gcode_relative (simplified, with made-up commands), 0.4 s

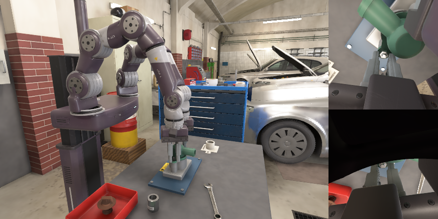R 411 -189 91, -1 0 -100, 94 34 -1, 18. L 419 -79 93, 0 0 -100, -94 -35 0, 18. Base. Camera 545 -829 433, -25 94 -23, 97 25 -2

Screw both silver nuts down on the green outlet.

T1 G91 G1 X3.9 Y2.1 Z-0.2 A-0.1 B-0.3 C26.4 S2.2
T2 G91 G1 X-3.3 Y-2.2 Z0.2 A-0.3 B0.1 C26.0 S0.0
